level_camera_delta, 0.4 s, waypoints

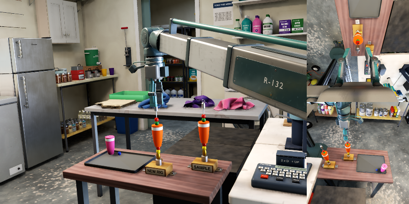R 3 178 1081, 0 100 0, 44 0 90, 40. Camera 1229, -1 16 99, 100 5 0

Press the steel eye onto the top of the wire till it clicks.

R493463504500500501500
